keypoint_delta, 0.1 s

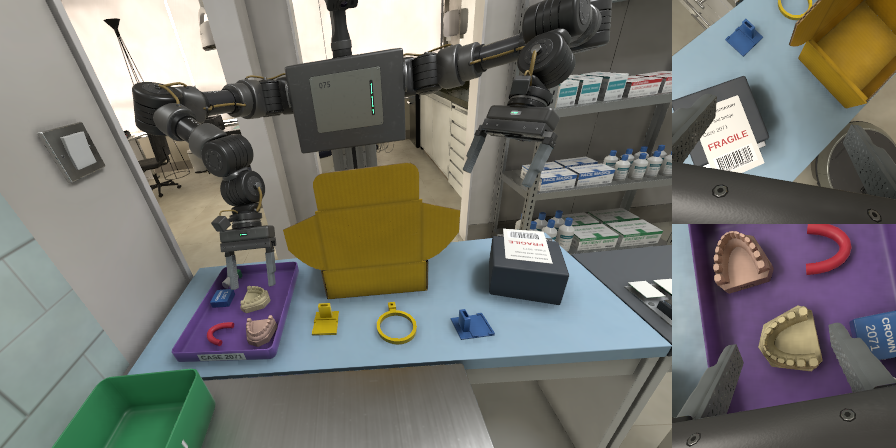R -245 408 514, -1 87 -50, -100 0 4, 75. L 279 239 551, -45 84 -30, -55 0 83, 110. Base. Camera 464, -7 49 87, 99 14 0

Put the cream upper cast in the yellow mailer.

R500522494499500499499500499 L500500500 B500500500
